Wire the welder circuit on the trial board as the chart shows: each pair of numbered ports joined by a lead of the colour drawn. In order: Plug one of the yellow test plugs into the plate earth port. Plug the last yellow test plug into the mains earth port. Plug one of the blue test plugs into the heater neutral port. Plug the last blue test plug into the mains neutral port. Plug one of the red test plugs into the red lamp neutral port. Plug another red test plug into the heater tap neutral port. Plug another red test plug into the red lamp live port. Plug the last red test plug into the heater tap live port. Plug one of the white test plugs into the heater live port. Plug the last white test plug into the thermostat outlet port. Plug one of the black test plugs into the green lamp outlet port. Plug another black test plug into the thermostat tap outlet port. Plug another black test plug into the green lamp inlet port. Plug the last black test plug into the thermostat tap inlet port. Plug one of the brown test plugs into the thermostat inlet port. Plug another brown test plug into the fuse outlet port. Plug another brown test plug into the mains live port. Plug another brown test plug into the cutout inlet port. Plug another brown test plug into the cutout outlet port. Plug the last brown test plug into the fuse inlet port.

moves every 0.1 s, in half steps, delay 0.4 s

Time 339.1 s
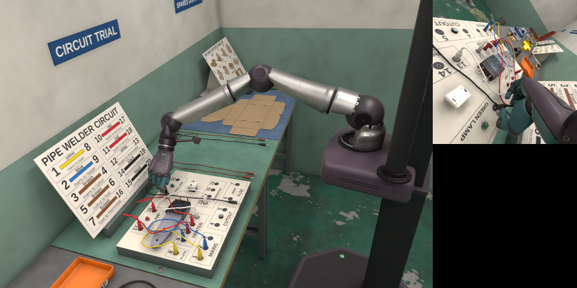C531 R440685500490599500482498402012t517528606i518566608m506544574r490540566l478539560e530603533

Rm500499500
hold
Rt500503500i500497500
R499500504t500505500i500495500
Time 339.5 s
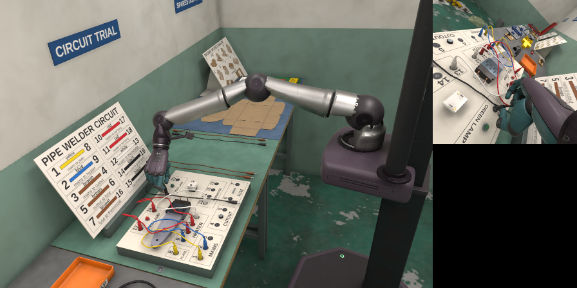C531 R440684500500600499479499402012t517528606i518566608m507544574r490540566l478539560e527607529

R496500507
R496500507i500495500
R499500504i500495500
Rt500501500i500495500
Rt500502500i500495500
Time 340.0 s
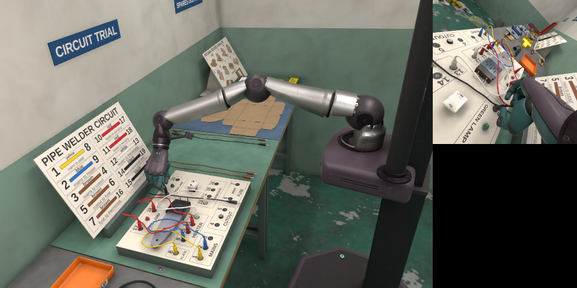C531 R440684500499600499479499402005t517532606i518562608m507543574r490540566l478539560e527608529

Rt500503500i500495500
Rt500503500i501495500
R508500500t500503500i501495499
R513502499t500500499i500498499
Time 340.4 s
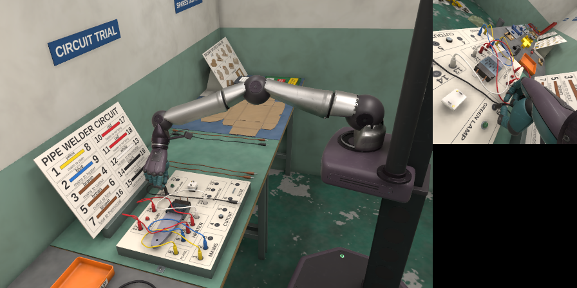C531 R439684501500600499479499402001t517534606i518556608m507543574r490540566l478539560e527608528

R515506500t501506497i501494496m500501498r500500498l501500498
R512512501t501511494i502489493m500500497r500500497
R506514501t502513493i503488492m500500497r500500497l501500497
R500516500m500500497r500500497
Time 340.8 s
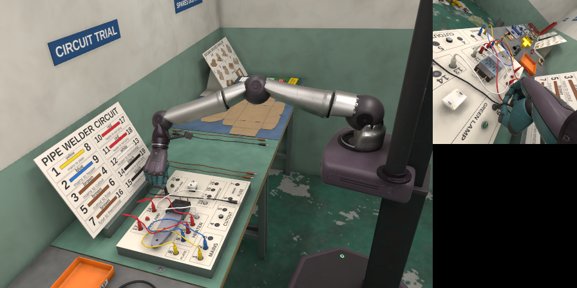C531 R440684501499600499479499402000t517536607i519553609m507543574r490540566l478539560e527608529

R499516498500500498500m500500497r500500497l501500497
R501516494m500500497r500500497
R507516496m500500497r500500497l500500498
R511516499m500500497r500500497l500500498
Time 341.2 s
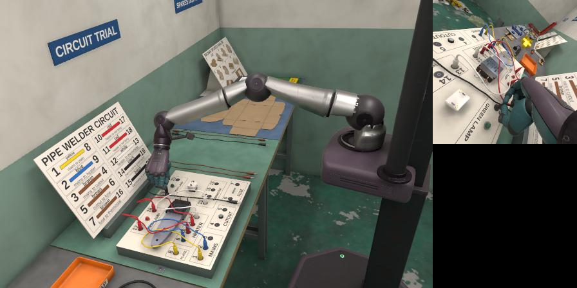C531 R440685501499600499479499402000t517536606i519553608m507543570r490540563l479539557e527607530

R512516503
R511516507m500500497r500501498l500501498
R506514508
R502510507
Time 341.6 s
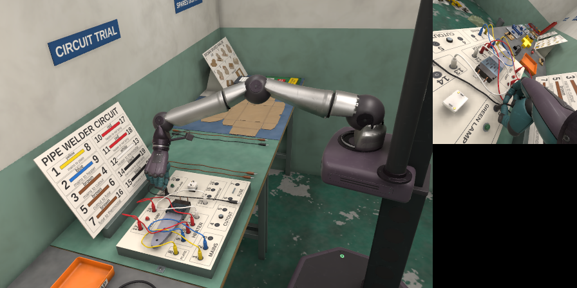C531 R440685500500600499478499402000t517535606i519552607m507544567r490540559l479539554e527608529

R501510504m500501499r499501499l500501499
R502510500
R502510499
Rr500502499l500501499
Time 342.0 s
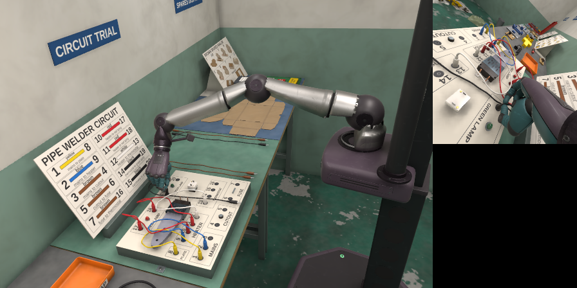C531 R441686500500600499478499402000t518535606i519553607m507544564r491540557l479540552e527608530

hold
hold
R504506501t501512494i502489493
R504502501t501506497i501497497m500499503r500499502l501499503
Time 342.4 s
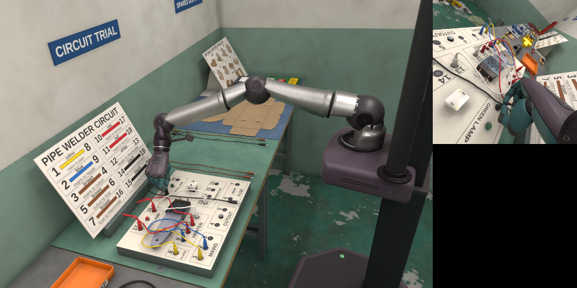C531 R440687500500600499478499402000t518535606i519552607m507545563r490542556l478541551e527609529

R504500501t500498501i499508500m499500506r500498506l501497505
Rt499493502i498513501m499498508r500498509l500499506
Rt500491502i498513501m500499509l500499503
R504496501t500494501i499507500r500500504l500500502
R504488501t500498499i500501500m500501506l500500502
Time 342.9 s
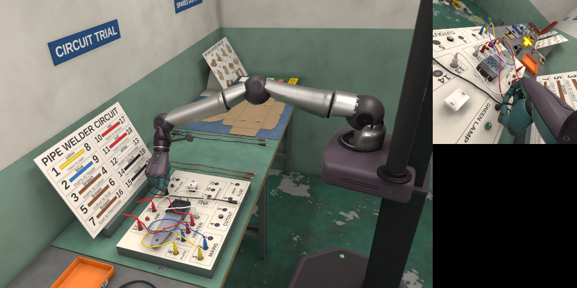C531 R440687500500600499479500402000t518536605i519554607m507544566r490541559l479540553e527609529

R504476501m500501505r500500501l500500502
R502456499
R502440499
R500430498m500500499l501499501
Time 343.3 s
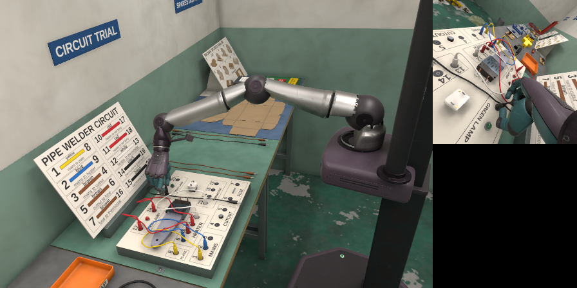C531 R440686501500600499479500402012t518528607i518566608m507543574r490540566l478540557e527608529

R502428499m500500497
R502438499
R502450499
R502470499
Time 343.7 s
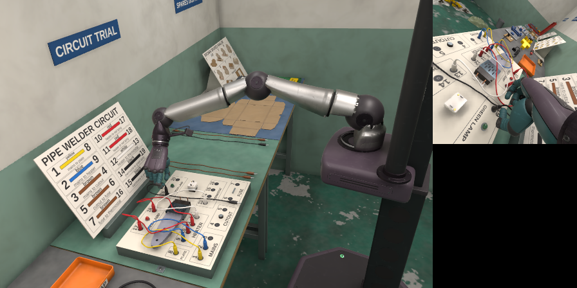C531 R440678500500600500479500402012t518528606i518565608m507544578r490540566l478539559e528603529

Rm500500499
R502494500
hold
hold
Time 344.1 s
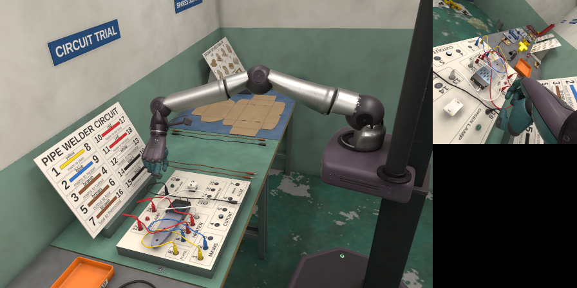C531 R440669500500600500479500402012t518528606i518565608m507544575r490540566l479539559e529599529

hold
hold
hold
R506498501
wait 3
R502498500
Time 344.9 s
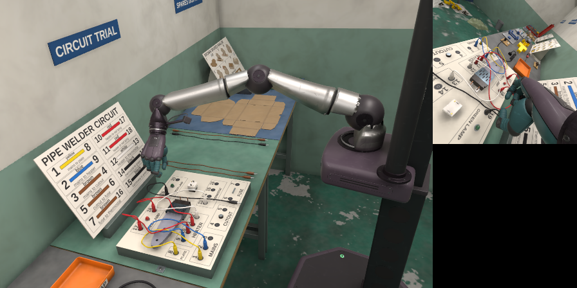C531 R440669500500600499479500402012t518528606i518565608m507544574r490540566l479539559e529599528

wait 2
R524498494499502498500t500502499i500498499
R551498486498502493500t500504499i500496498m500500498r500500498l500501498
R588498477497504489500t500501500i500499500m499500500r500500499l500501500
R615500469496506484500i500501501m500500501r500500501l500500501
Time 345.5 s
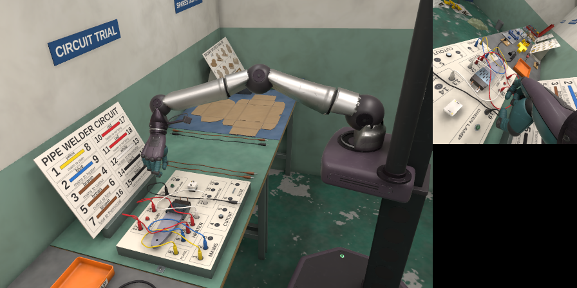C531 R440669500500600499479499402012t518528606i518565608m507544574r490540566l479539559e529599529

R633500463496508483500r500500501
R640500461495510480500
R640500461495510478500
R637504462495508478500e552434513
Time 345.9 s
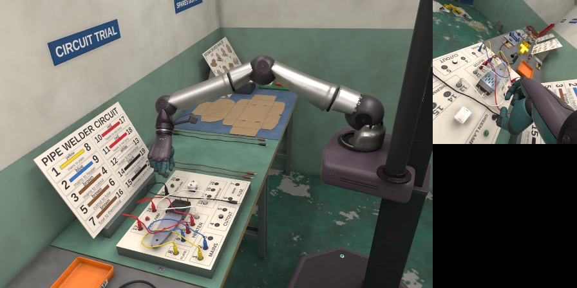C531 R452669497505600498477499403009t518530606i518564607m506544574r490540566l479540559e535589534

R629516464494506482500e545448509
R615530469495506486500e534466511
R593548474496504491500
R573556481
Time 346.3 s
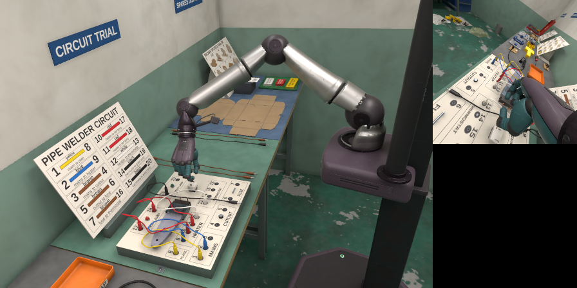C531 R474670490516599495471500404010t518529606i518564608m507544574r490540566l479539560e545575538

R553554484
R537544491
R522528493
hold
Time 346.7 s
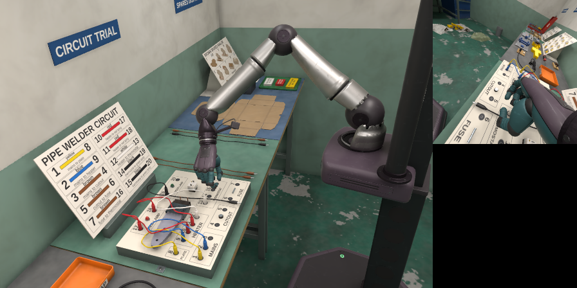C531 R491676485522597492469499405010t518529606i518564608m507544574r490540566l479539560e549571540

hold
hold
hold
R508508500499500496500
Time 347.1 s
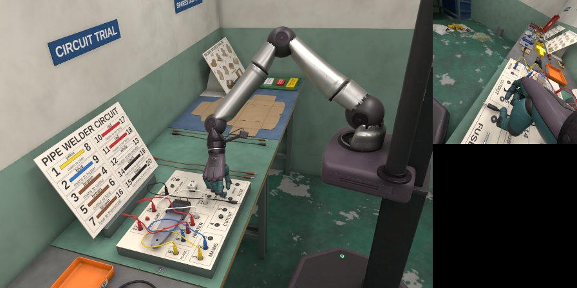C531 R496682483523597492469499405010t518529606i518564608m507544574r490540566l479539560e549573541

R515518498498500491500
R522532495495500486500
R524542494496500484500
R519544497495500486500
R513540497
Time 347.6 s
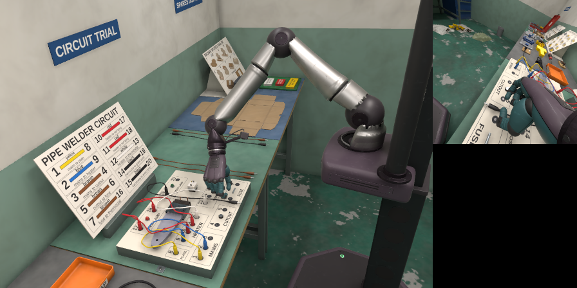C531 R497684483525597491469500405010t518529606i518564608m507544574r490540566l479539560e548574541

R506530500
R504522499
R502512500
R502506500
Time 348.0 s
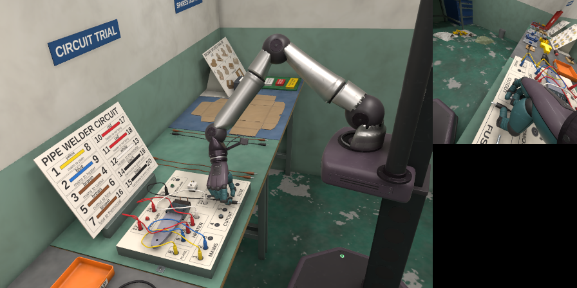C531 R500691482532594489469500405010t518529606i518564608m507544574r490540566l479539560e544580542

hold
hold
Rt500500501
Rt500505501i500495500
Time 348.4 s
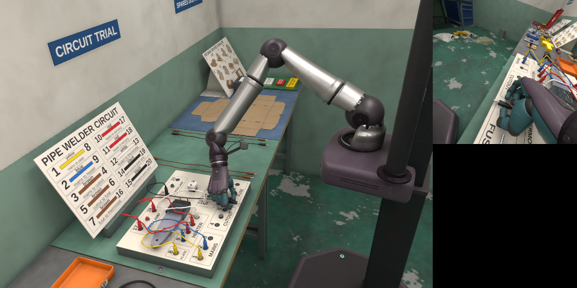C531 R500693482532594489469500405010t518529606i518564608m507544574r490540566l479539560e543582543

hold
Ri500495500
Ri500495500
Ri500495500
Rt499502500i501495500
Rt499499499i500499499
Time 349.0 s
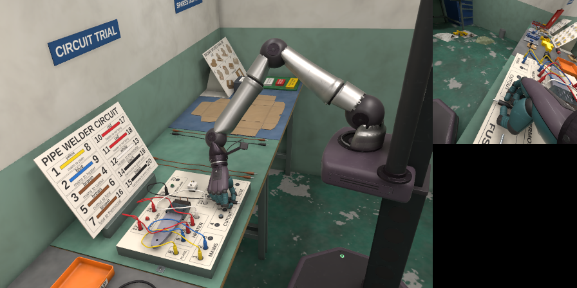C531 R500693482532594489469500405003t518533607i518560608m507544574r490540566l479539560e543582543

Rt500503498i501497498m500500498r500500498l500500498
Rt500506496i501495496m500500497r500500497l501500497
Ri501494497m500500497r500500497
Rt500504498m500500497r500500497l501501497
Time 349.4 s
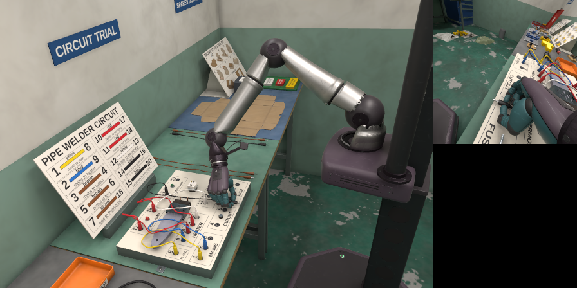C531 R500693482532594489469500405001t518534607i519556608m507544574r490540566l479539560e543582543

R502492500t500502500i500497500m500500497r500500497
R502486500m500500497r500500497l500500498
R502480500m500500497r500500497l500500498
R504474501t501504499i501496498m500500497r500501498
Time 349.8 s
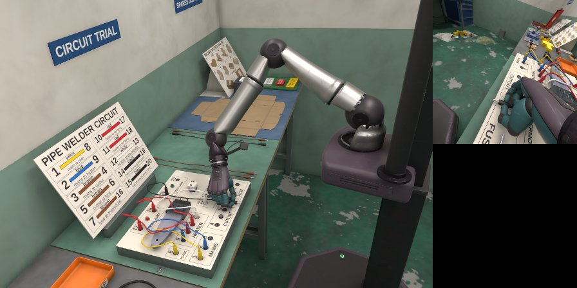C531 R500694482532594489469500405000t518535605i519555607m507544571r490540563l479539556e543582543

R504470501
R504468501m500500498l500501499
R502476500t500504498r499501499
hold
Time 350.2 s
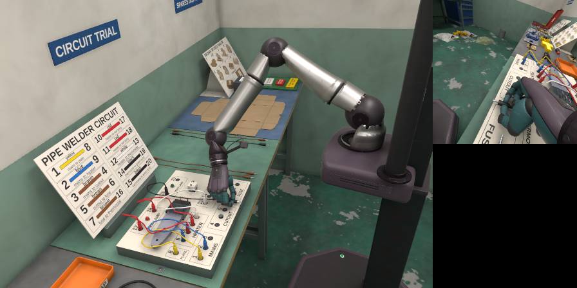C531 R500691482532594489469500405000t518535606i519555608m507544567r490540559l479540554e544581542

hold
R502498500
hold
hold
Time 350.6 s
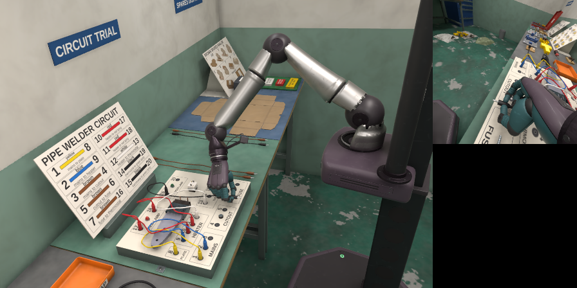C531 R500687482532594489469500405000t518535606i519555608m507544565r490541558l478541553e546578542

R504488501500502506500
R504476501500506515500
R503458503500512525500
R503448503498516534500
R503440505499518539500
R503440505498518541500
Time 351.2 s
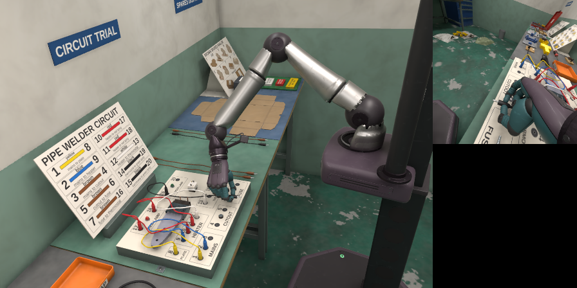C531 R500686482529595489468499405000t518535606i519555608m507544565r490542558l478541553e547576543

R500444506498516543500
R496450507497512545500
R491458510499506545500
R487466511499502545500
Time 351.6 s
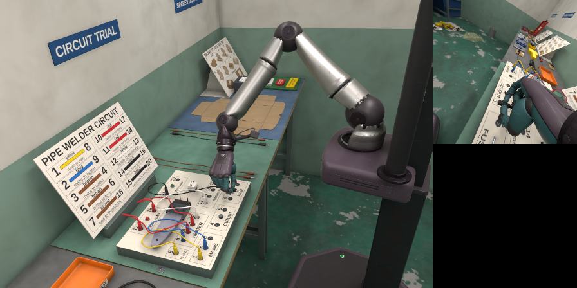C531 R499677483509599486460491409000t518535606i519555608m507544565r490542558l478541553e558569548

R483476512499496545500
R478484515497490545500t501505498i501495497m500501499r500501499l500500499
R473492516499486545500t501504498
R471498517499484545500r500501499
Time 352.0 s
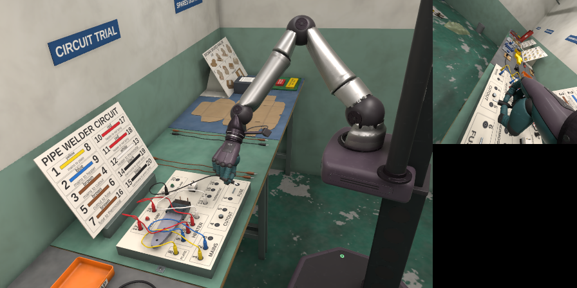C531 R497670484483597486459480411000t518535606i519555608m507544565r490542558l478541553e569569558

R469502517500482543500
R468504519500480543500
R468506519500480541500t501505498
R468508519500480541500
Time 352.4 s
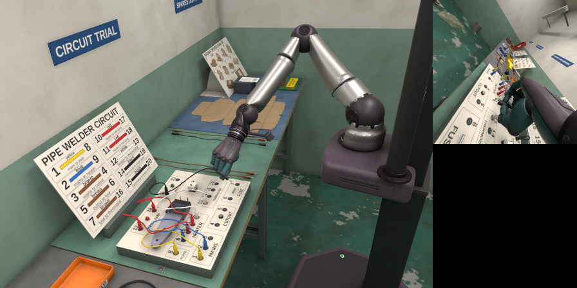C531 R491668486460590483472470409000t518535606i519555608m507545564r490542557l478541552e574582570

R468508519500480541500t501504499e516604535
R468510521502480542500t501505498e512606526
R467510518502480542500t500504498e510604519
R467514518500478541500
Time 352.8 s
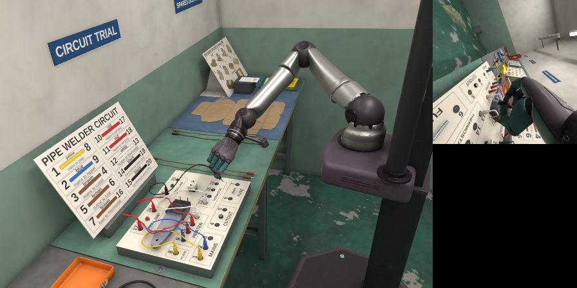C531 R485668489442578477490466407000t519535606i519555608m507545564r490543557l478541552e577600579

R469524517499476537500
R473536516500474533500t501505498
R483542510501476521500t501504498
R493540504500482510500
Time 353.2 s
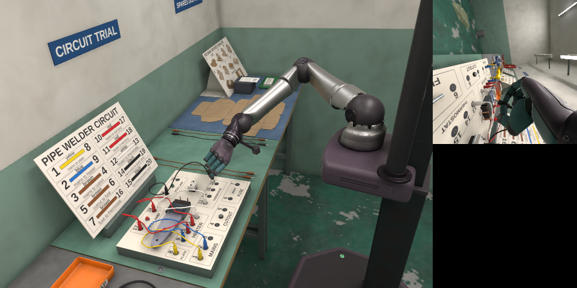C531 R479670492428563470510466406000t518535606i519555608m507545564r490543557l478541552e579617583

R500526502
hold
R502504500500498500500
hold
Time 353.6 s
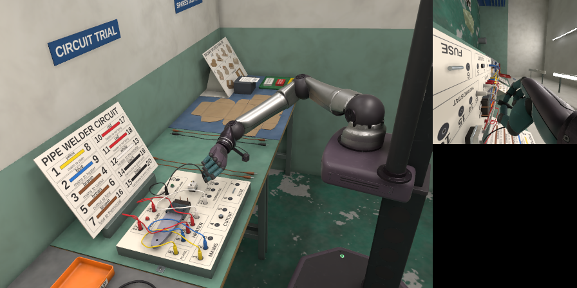C531 R475675494424552460527469409000t519535606i519555608m507545564r490543557l478541552e578632582

hold
hold
hold
hold
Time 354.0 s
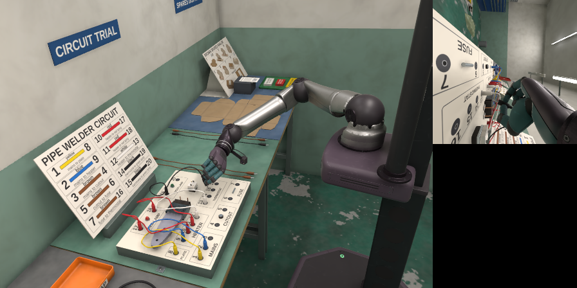C531 R475677494425551458529468410000t519535606i519555608m507545564r490543557l478541552e577633582

R500498498
hold
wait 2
R501502496511500505500
R502508492525500508500
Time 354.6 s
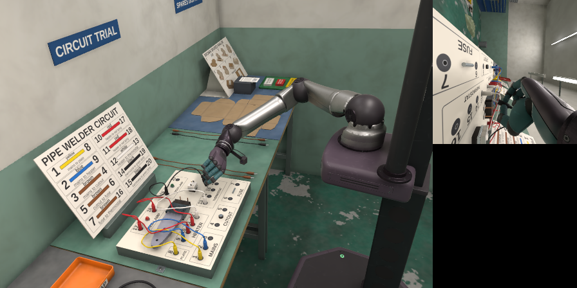C531 R475677494425552458529468410000t519535606i519555608m507545564r490543557l478541552e577633582

R503512488534500511500
R503514488536500511500
R503516488534500511500
R502520490531500510500
R502520492521500507500
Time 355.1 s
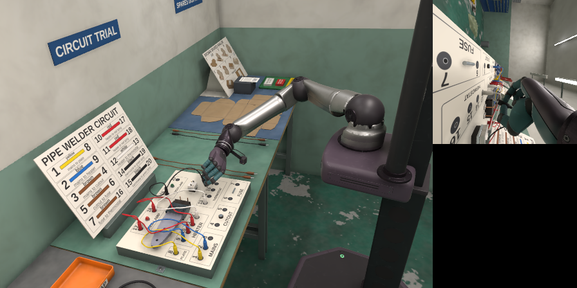C531 R475678493424553462530476407000t519535606i519555608m507545564r490543557l478541552e575628582

R501518496
R502510499
R502504499502500500500
hold
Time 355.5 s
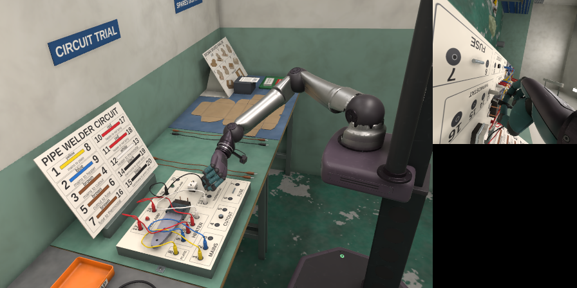C531 R475681492421554472531496405000t519535606i519555608m507545564r490543557l478541552e571619580

R502500500
hold
hold
hold
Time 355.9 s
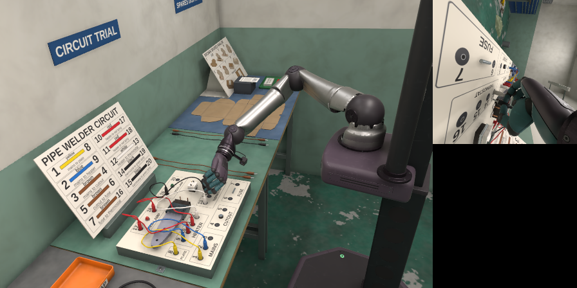C531 R475683492420554474530500405000t519535606i519555608m507545564r490543557l478541552e571619580

R504500501
R507504504
R507506504e507516504
R508508502e507524504
R506508501e507520504
R506510501e505514503
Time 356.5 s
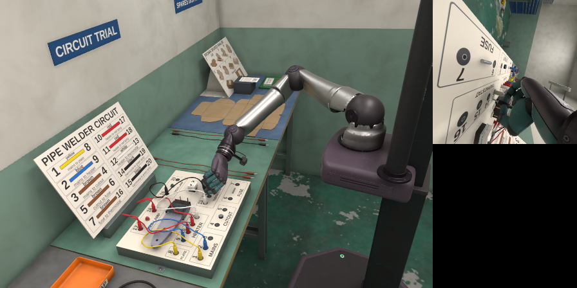C531 R475684492420554474530500405000t519535606i519555608m507545564r490543557l478541552e571620580

R506508501
R506508501
R506506501
R506504501
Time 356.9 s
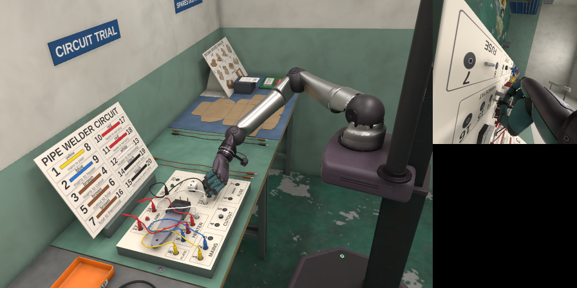C531 R476685492420554474531500405000t519535606i519555608m507545564r490543557l478541552e572623581

R506504501
Rt501505498
R507504504t501506498i501494497m500500499r500500499
R509504504t501507497i501493496l500501499
